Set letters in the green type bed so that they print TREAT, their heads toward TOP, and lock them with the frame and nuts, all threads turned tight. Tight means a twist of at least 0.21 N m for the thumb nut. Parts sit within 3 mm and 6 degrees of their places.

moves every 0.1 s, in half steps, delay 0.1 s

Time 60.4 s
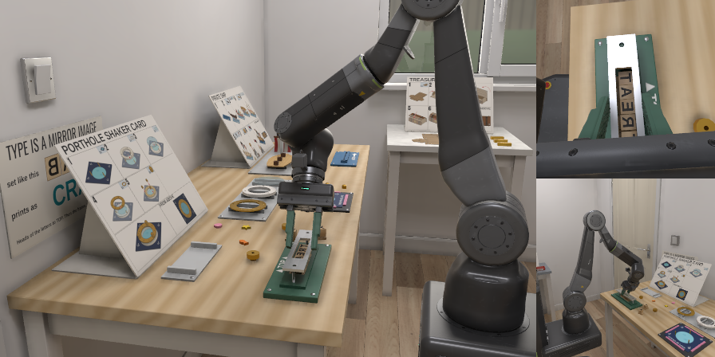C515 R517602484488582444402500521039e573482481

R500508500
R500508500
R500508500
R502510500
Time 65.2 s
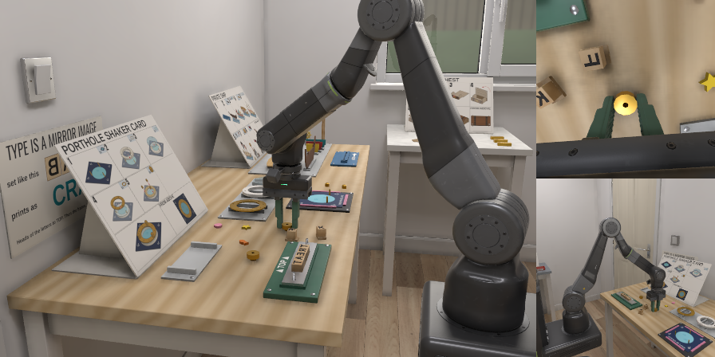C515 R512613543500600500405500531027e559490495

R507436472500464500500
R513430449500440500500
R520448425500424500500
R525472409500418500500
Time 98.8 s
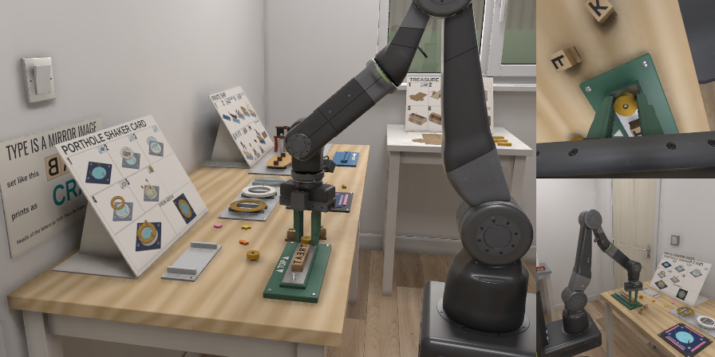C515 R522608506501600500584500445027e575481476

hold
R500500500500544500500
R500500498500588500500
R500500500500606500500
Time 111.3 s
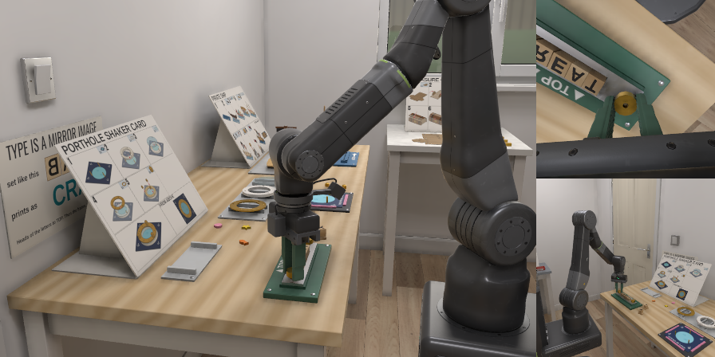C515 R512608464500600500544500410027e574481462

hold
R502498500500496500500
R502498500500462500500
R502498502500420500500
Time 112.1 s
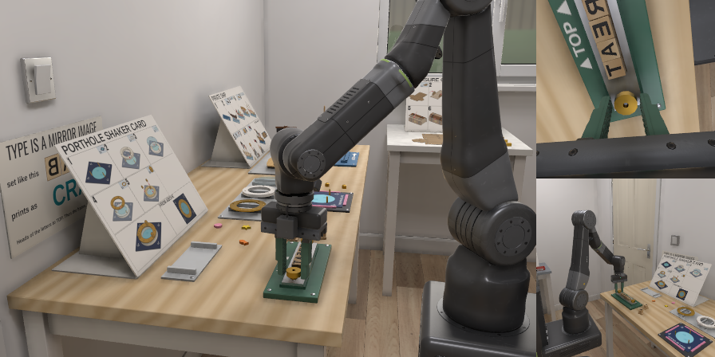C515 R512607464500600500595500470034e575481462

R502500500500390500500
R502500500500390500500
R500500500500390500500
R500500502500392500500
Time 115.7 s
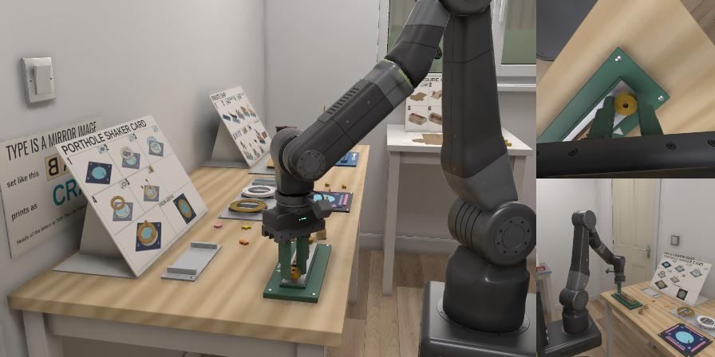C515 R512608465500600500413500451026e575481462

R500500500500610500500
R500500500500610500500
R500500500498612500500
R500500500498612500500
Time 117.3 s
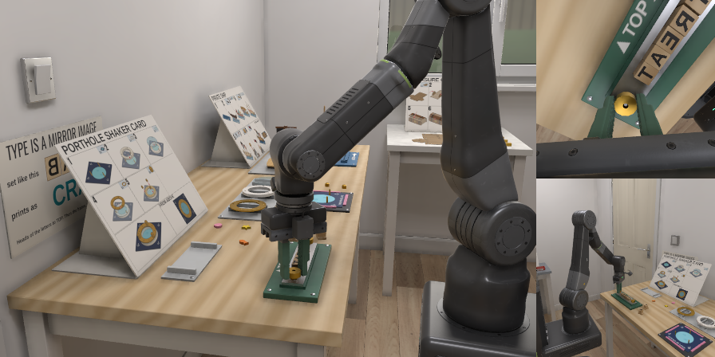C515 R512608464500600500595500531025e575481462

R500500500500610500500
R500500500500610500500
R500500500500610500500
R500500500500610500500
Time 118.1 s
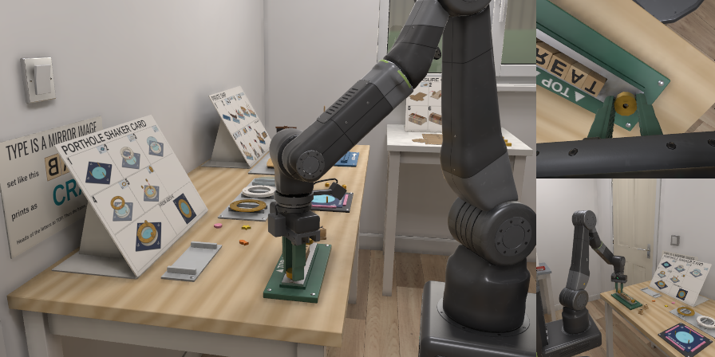C515 R512608464500600500540500408025e575481462

hold
R500500500500498500510
R500500500500498500509
hold
hold
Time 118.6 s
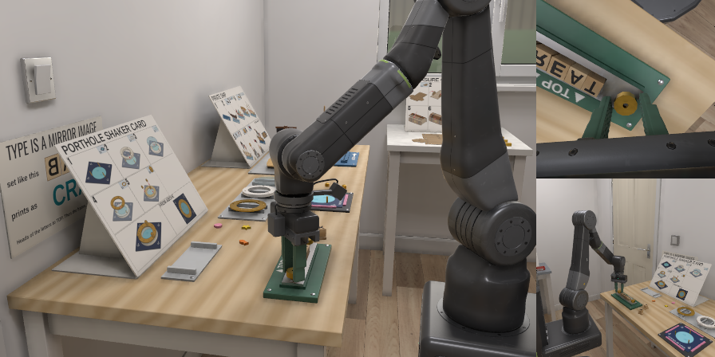C515 R512608464500600500540500408035e575481462

R502498500500498500500
R502498500500462500500
R502500500500416500500
R500500500500390500500
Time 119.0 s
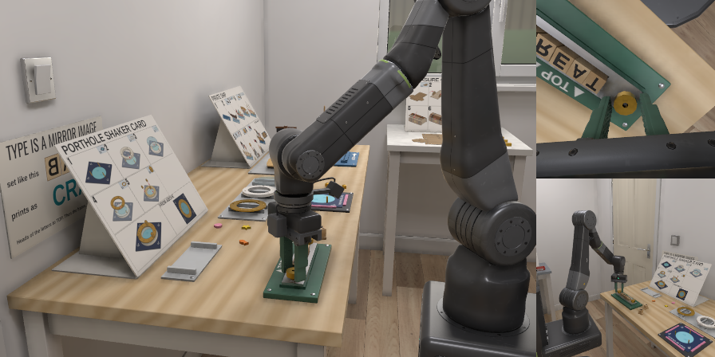C515 R512608464500600500558500418034e575481462

R500500502500386500500
R502498502500386500500
R502498500498386500500
R502500500498386500500
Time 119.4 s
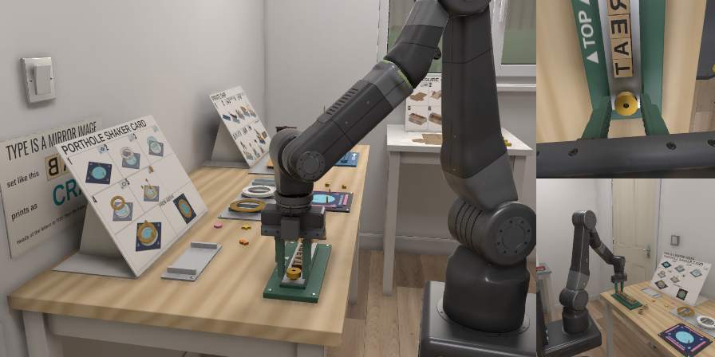C515 R512608464500600500600500490034e575481462

R500500500500386500500
R500500500500384500500
R502500500500384500500
R502500502500386500500
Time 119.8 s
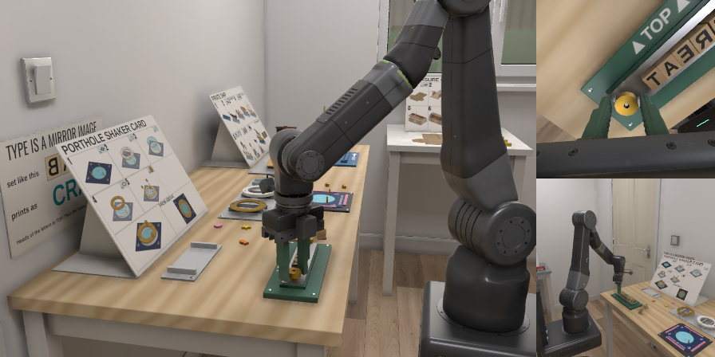C515 R512608464500600500571500570034e575481462

R500498500500386500500
R500498500500386500500
R502500500500386500500
R502500502500386500500
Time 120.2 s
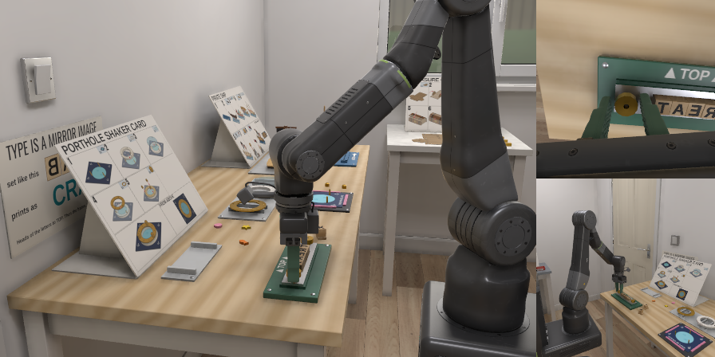C515 R512608464500600500493500600034e575481462

R500498502500386500500
R500498500500386500500
R502500500500384500500
R502500500500384500500
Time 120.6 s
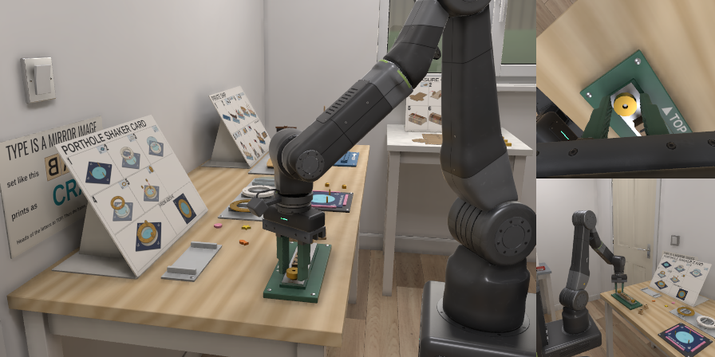C515 R512608464500600500420500559034e575481462

R502500500500386500500
R500498500500386500500
R500498500500386500500
R502500502500386500500
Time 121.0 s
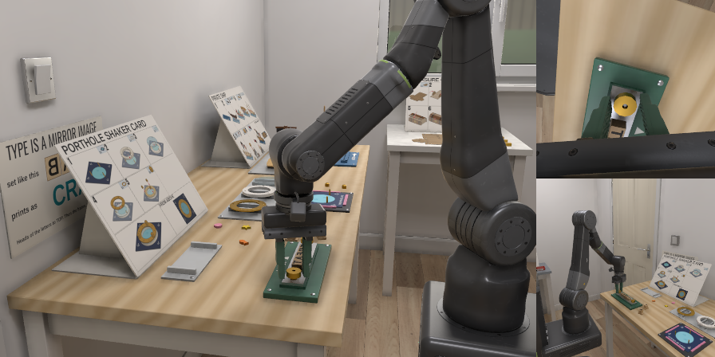C515 R512608464500600500403500477034e575481462

R502500502500386500500
R500500500498386500500
R500498500498388500500
R502498500500424502500
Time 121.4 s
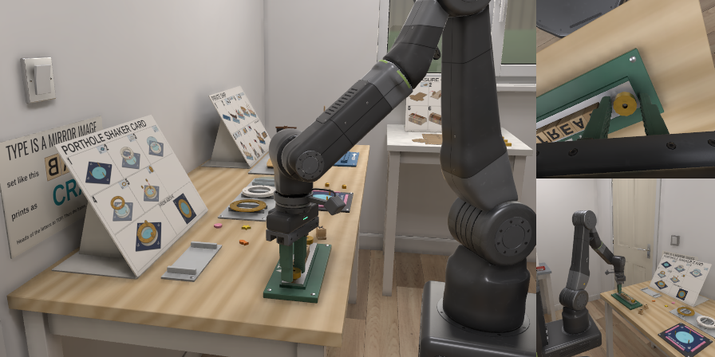C515 R512608464501600500454500411034e574481462

R502498500500470502500
R502500500500494500500
hold
hold
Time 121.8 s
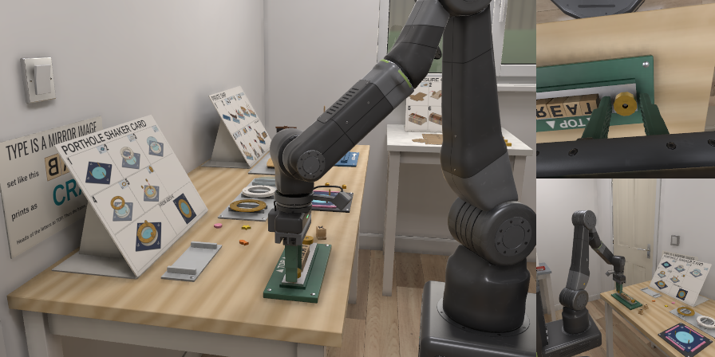C515 R512608464500600500477500403034e575481462

hold
R500500500500500500487
hold
hold
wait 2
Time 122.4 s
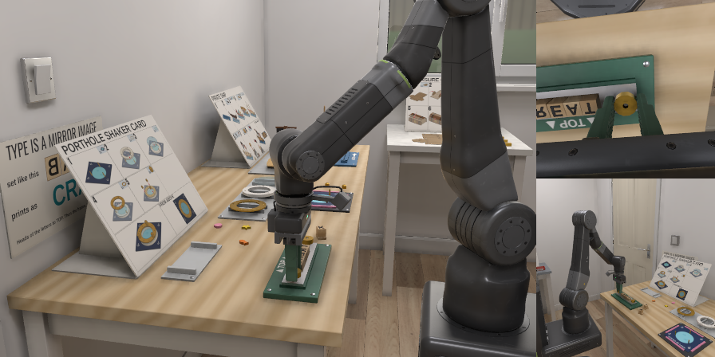C515 R512608464500600500477500403026e575481462

hold
R500498500500518500500
R500498500500564500500
R502498500500600500500
R502498500500612500500
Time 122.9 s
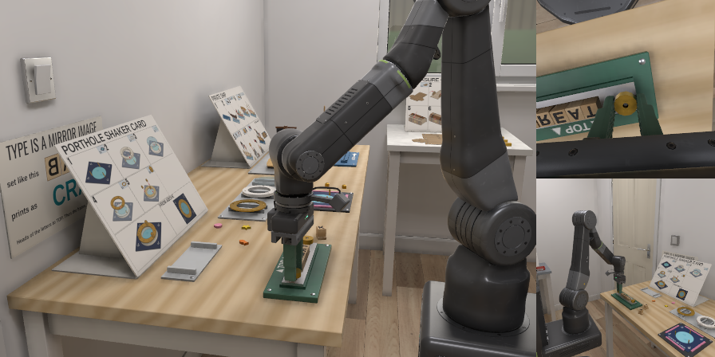C515 R512608465500600500456500410025e574481462

R502498500500614500500
R500498500500614500500
R500498500500614500500
R500498498500616500500
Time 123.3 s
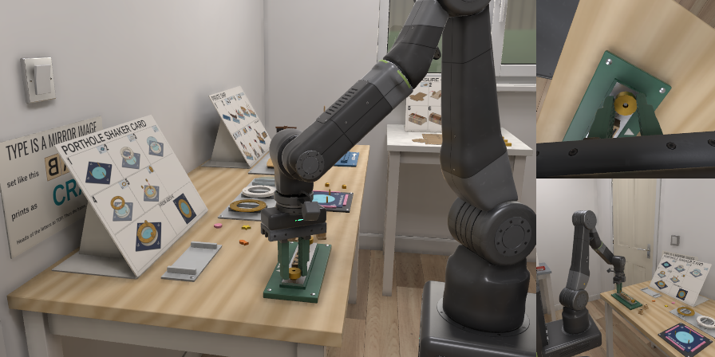C515 R512608465500600500404500474025e575481462

R500498498500616500500
R500498498500614500500
R500498500500614500500
R500498500500614500500
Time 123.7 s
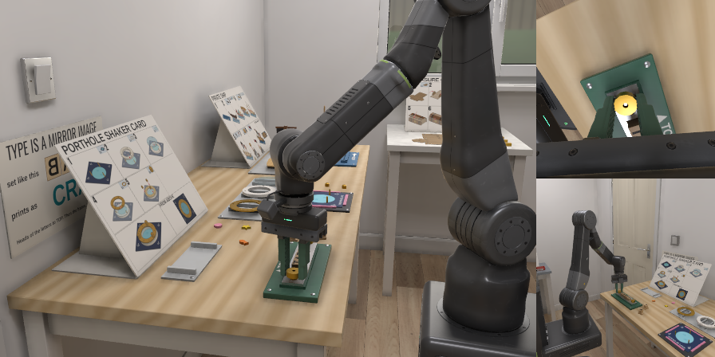C515 R512608465500600500418500557025e575481462

R498500500500616500500
R498500500500616500500
R498500500500614500500
R498500500500614500500
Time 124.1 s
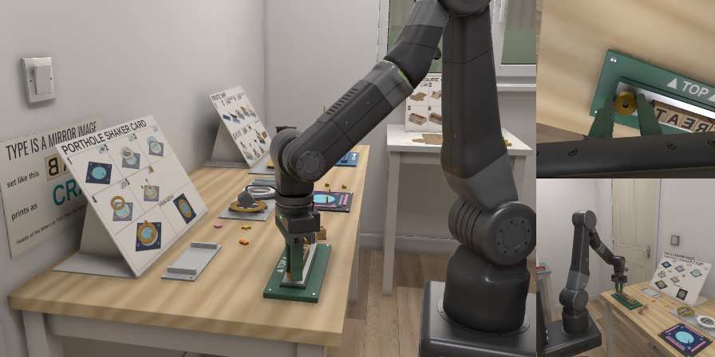C515 R512608464500600500491500600025e574481462

R498500500500614500500
R498500500500614500500
R498500502500616500500
R500500502502616500500
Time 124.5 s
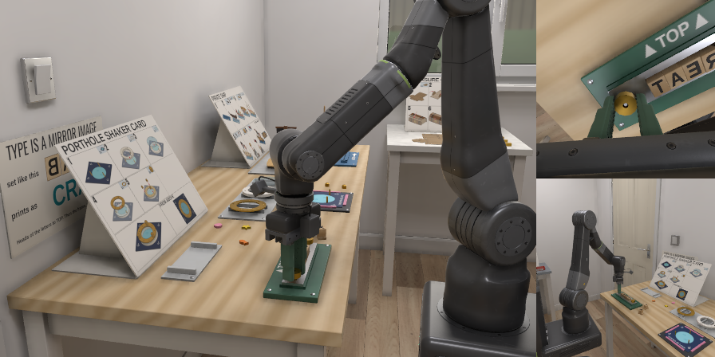C515 R512608464501600500569500572025e574481462

R500500502502614500500
R500500502500614500500
R500500502500614500500
R500500502500614500500
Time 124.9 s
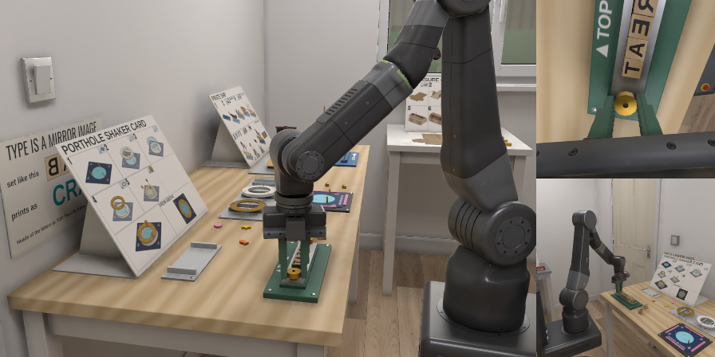C515 R512608464500600500600500493025e574481462

R500500502502616500500
R500500502502616500500
R500500502500596500500
R502500502500552500500
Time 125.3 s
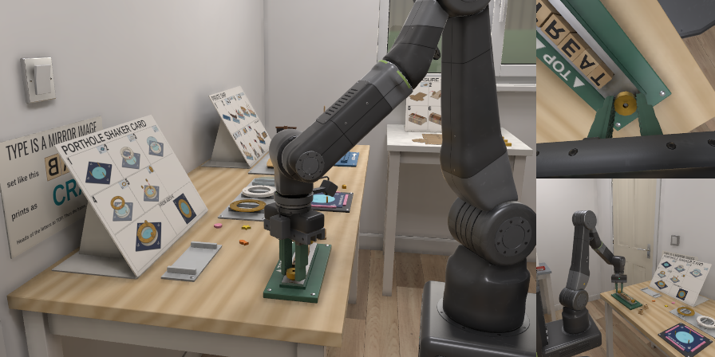C515 R512608464500600500559500419025e574481462

hold
hold
R502500500500500500510
R502500500500500500509
hold
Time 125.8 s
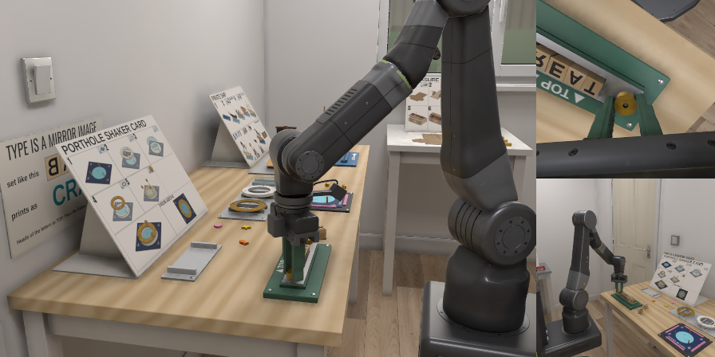C515 R512608464500600500539500408025e574481462

hold
R500498502500496500500
R500498502500462500500
R500500500500418500500
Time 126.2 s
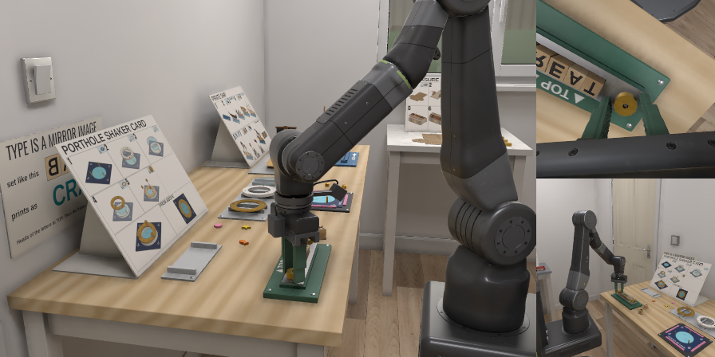C515 R512608465500600500540500408034e574481462

R502500500500394500500
R502498500500390502500
R502498500500390502500
R500500500500388500500
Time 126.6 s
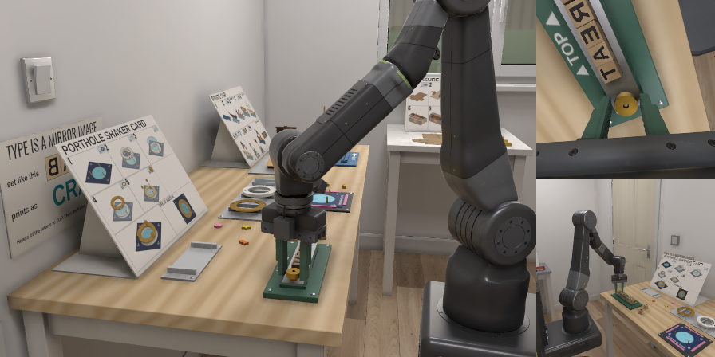C515 R512608465500600500590500457034e575481462

R500500500500388498500
R500500500500390500500
R502500500500390500500
R502498500500388500500
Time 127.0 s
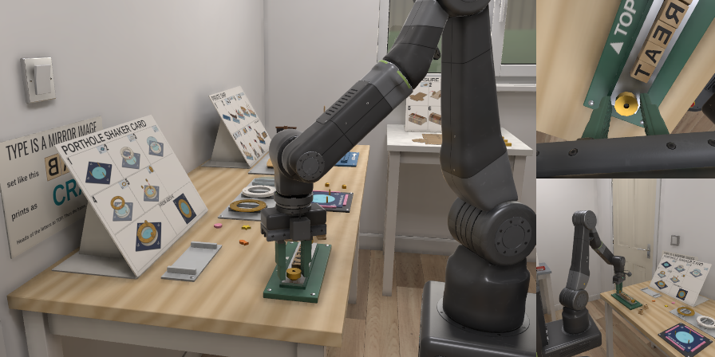C515 R512608464500600500592500538034e574481462

R502498502500388500500
R500500502500390500500
R500500500500390500500
R500500500500388500500
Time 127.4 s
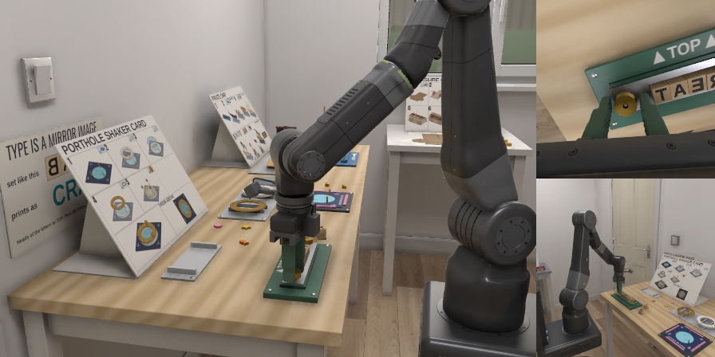C515 R512608465500600500533500594034e574481462

R502498500500388500500
R502498500500390500500
R502500500500390500500
R500500500500390500500
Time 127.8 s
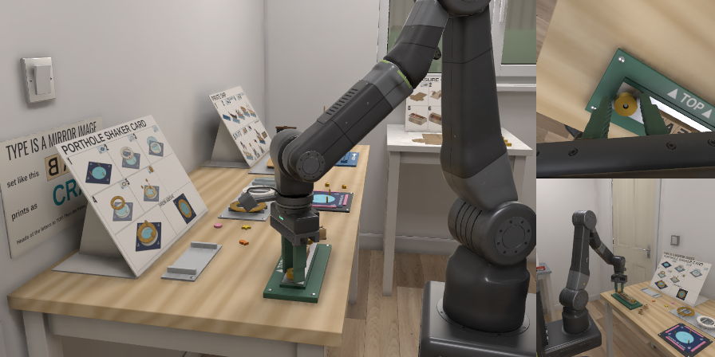C515 R512608464500600500452500588034e575481462

R500500502500388500500
R502498502500388500500
R502498500500390500500
R500500500500390500500
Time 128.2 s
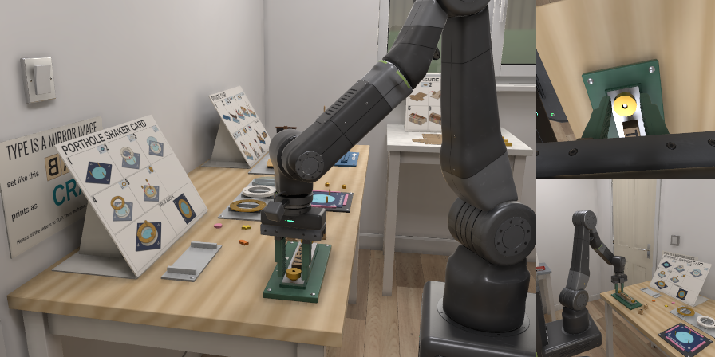C515 R512608465500600500402500522034e574481462

R500500500500388500500
R502500500500388502500
R502498500500390502500
R502498500500390500500
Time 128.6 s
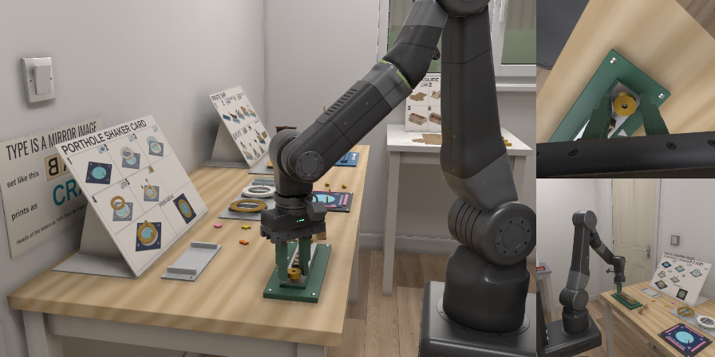C515 R512608464500600500419500442034e574481462

R500500500500390500500
R500500502500392500500
R502500502500426500500
R502498500500470500500
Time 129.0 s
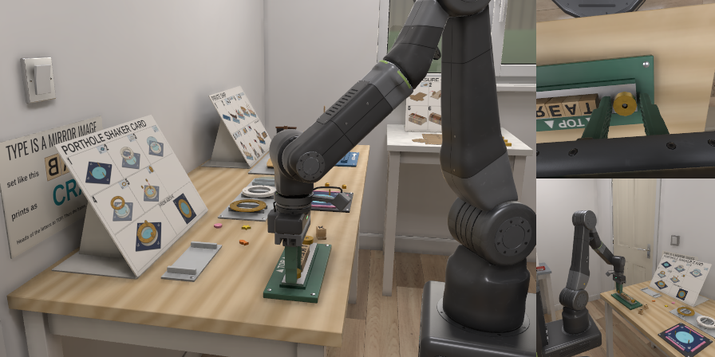C515 R512608464500600500488500401034e574481462

hold
R500500500
R500500502500502500487
hold
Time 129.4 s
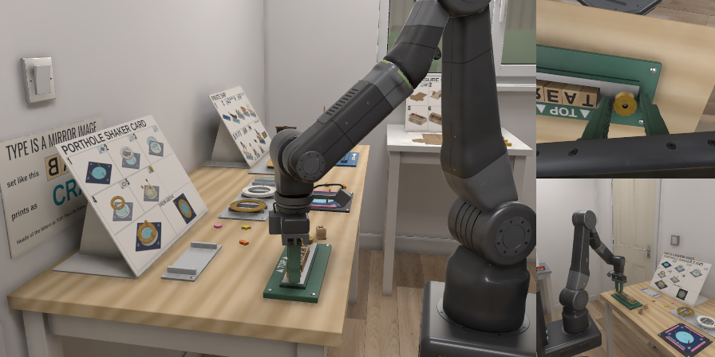C515 R512608464500600500501500400034e574481462

hold
hold
R502500500500502500500
R502500500500538500500
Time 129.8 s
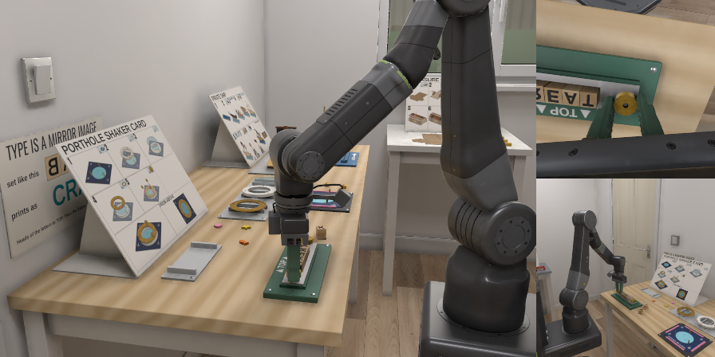C515 R512608464500600500500500400027e574481462

R502500500500582500500
R502500500500606500500
R502500500500610500500
R502500500500610500500
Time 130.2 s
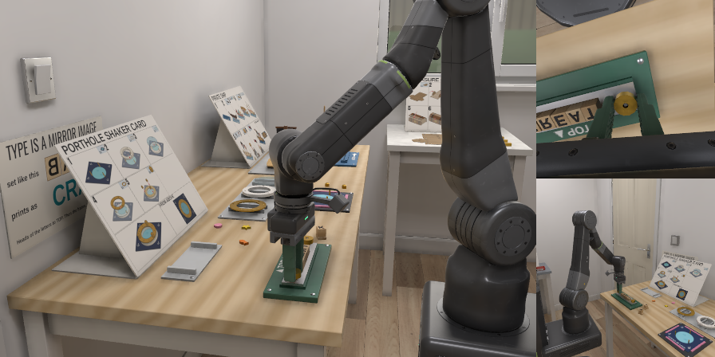C515 R512608465500600500451500413027e574481462

R500500500500610500500
R500500500500612500500
R500500500500612500500
R500500500500612500500
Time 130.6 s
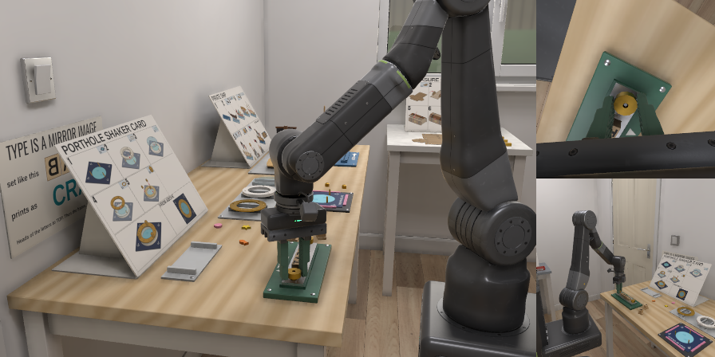C515 R512608465500600500403500478027e574481462

R500500500500610500500
R500500500500610500500
R500500500500612500500
R500500500500612500500
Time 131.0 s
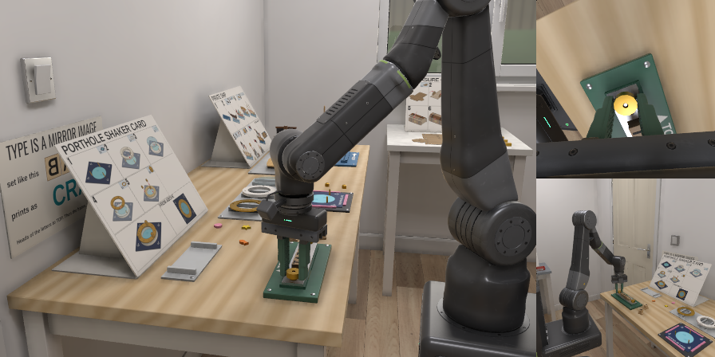C515 R512608465500600500418500558027e574481462

R498500500500610500500
R498500500500610500500
R498500500500612500500
R498500500500612500500
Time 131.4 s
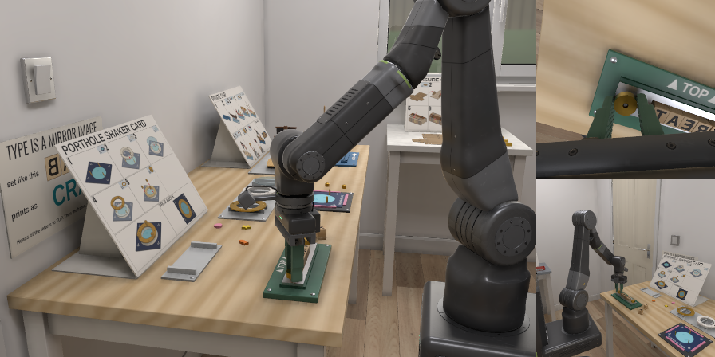C515 R512608464500600500488500599027e574481462

R498500500500610500500
R498500502500610500500
R498500502500612500500
R500500502502612500500
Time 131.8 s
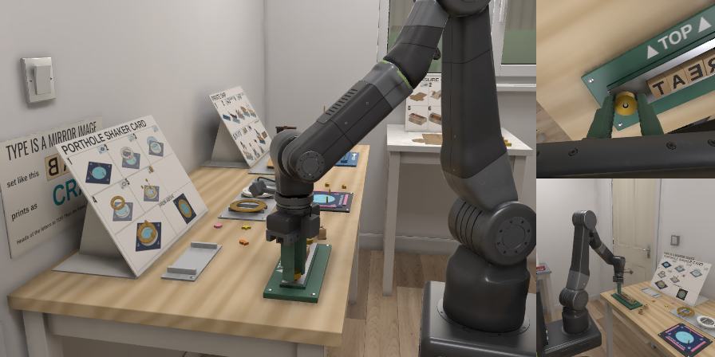C515 R512608464500600499566500575027e574481462

R500500502502610500500
R500500502500610500500
R500500502500612500500
R500500502500612500500
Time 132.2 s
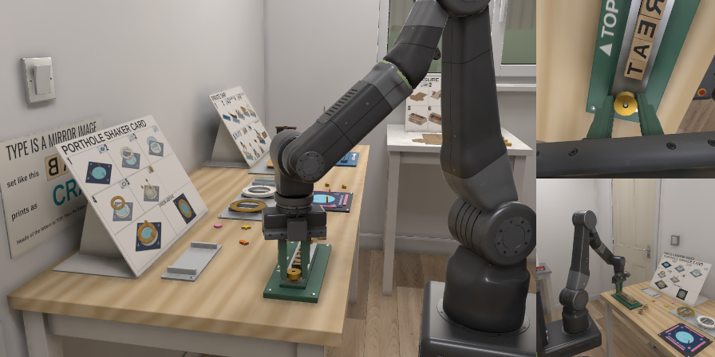C515 R512608464500600500600500501027e574481462

R500500502500610500500
R500500502500610500500
R500500502500608500500
R500500502500574500500
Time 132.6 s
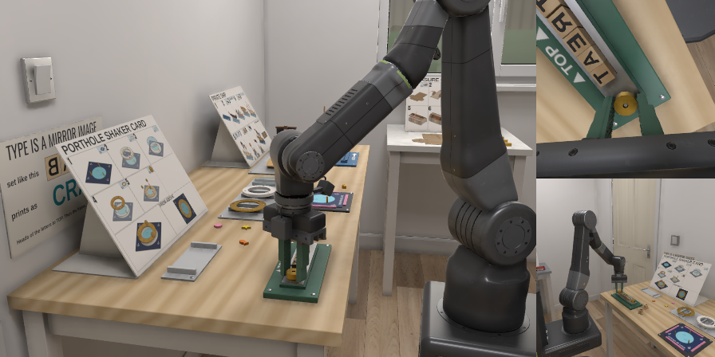C515 R512608464500600500567500426027e574481462

R502500502500530500500
hold
hold
R502500502500498500510
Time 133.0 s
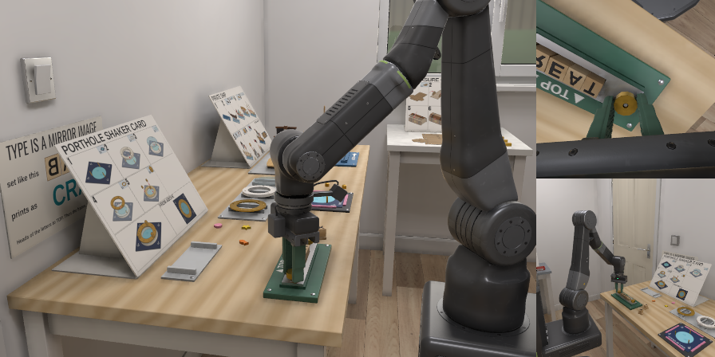C515 R512608464500600500539500408027e574481462

R502500502500498500507
hold
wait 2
R500500500
R500500500500496500500
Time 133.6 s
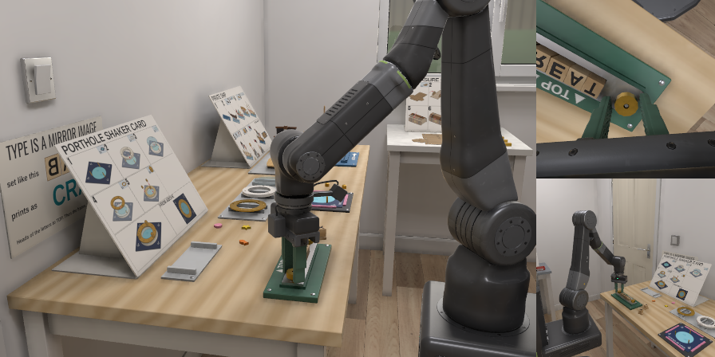C515 R512608465500600500539500408034e574481462

R502498500500462500500
R502498500500416500500
R500500500500390500500
R500500500500384500500
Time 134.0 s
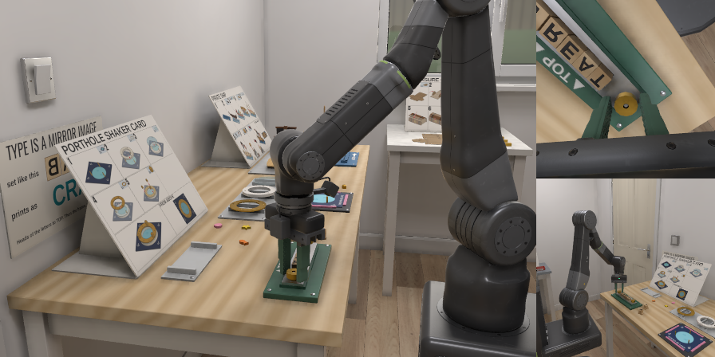C515 R512608465500600500573500432034e574481462

R502500500500384500500
R502498500500386500500
R500498500500386500500
R500500500500384500500
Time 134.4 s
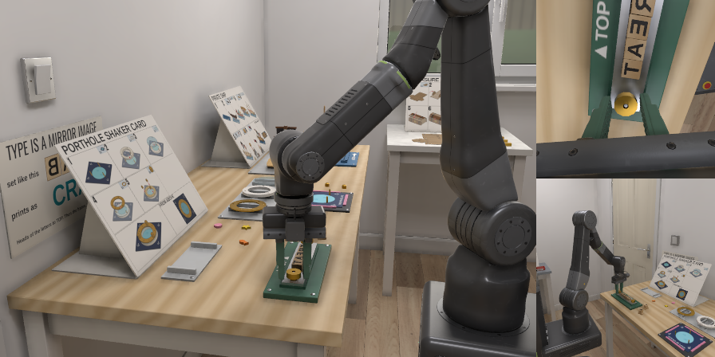C515 R512608464500600500599500512034e574481462

R502500500500384500500
R502500500500386500500
R500498502500386500500
R500500502500384500500
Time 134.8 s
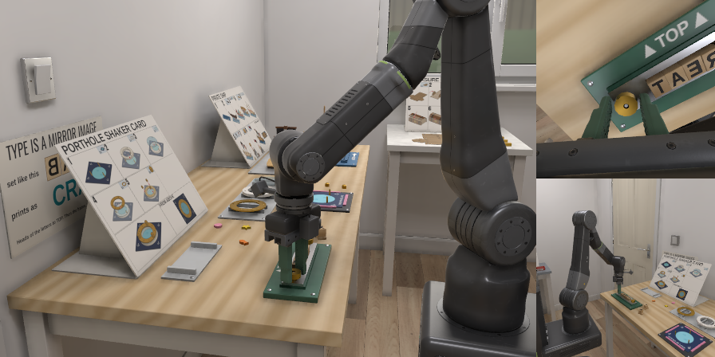C515 R512608464500600500554500584034e574481462

R502500500500384500500
R502500500500386500500
R502498500500386500500
R500498500500384500500
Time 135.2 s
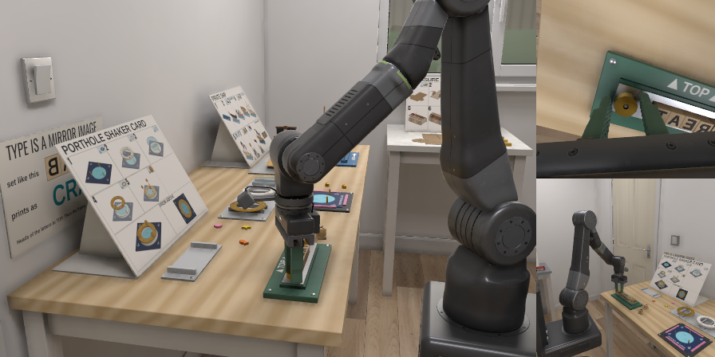C515 R512608464500600500471500596034e574481462

R500498500500384500500
R500500502500386500500
R502500502500386500500
R502500500500384500500
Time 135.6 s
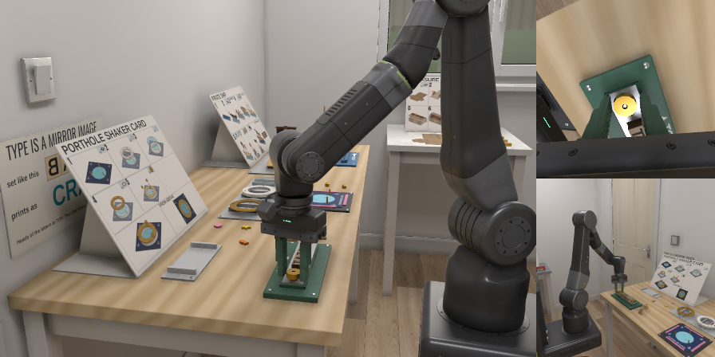C515 R512608465500600500408500539034e574481462

R502500500500384500500
R500500500500386500500
R500498500500386500500
R502498500500388500500
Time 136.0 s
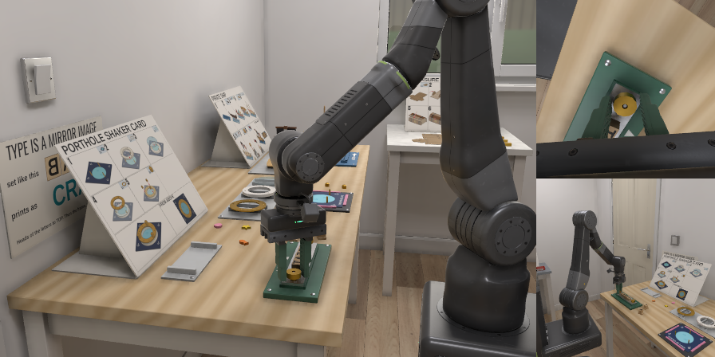C515 R512608464500600500411500455034e574481462

R502498500500424502500
R500500500498470502500
R500500502500494500500
hold
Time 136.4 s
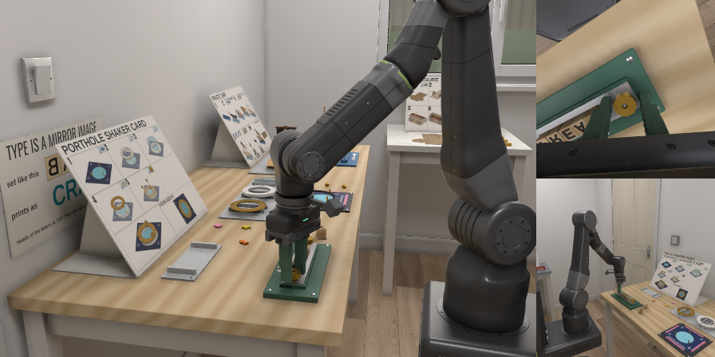C515 R512608464500600500440499420034e574481462

hold
R502498500500500500466
hold
hold
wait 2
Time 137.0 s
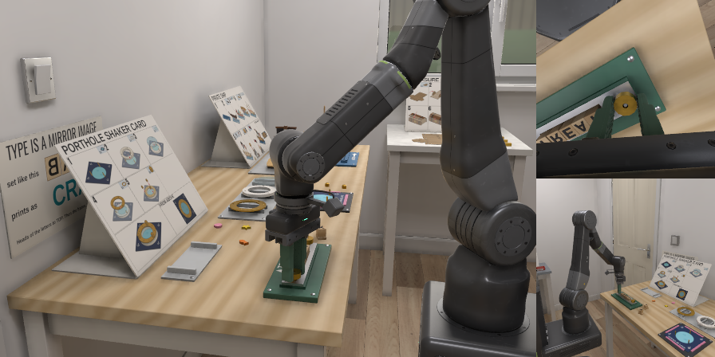C515 R512608465500600500440500420026e574481462

hold
R500500500498504500500
R500500500498536500500
R502500500500578500500
R502500500500602500500
